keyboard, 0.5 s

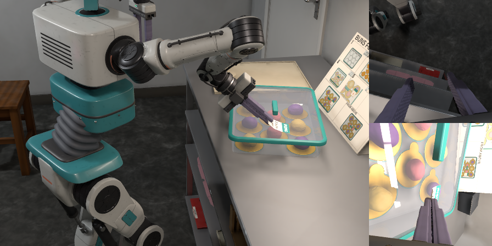R 272 799 1433, 76 64 -8, 64 -76 -7, 0. L -161 703 1874, 0 100 0, -55 0 84, 66. Base. Camera 901, 0 49 87, 100 0 0

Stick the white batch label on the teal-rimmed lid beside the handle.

R> a2 f12
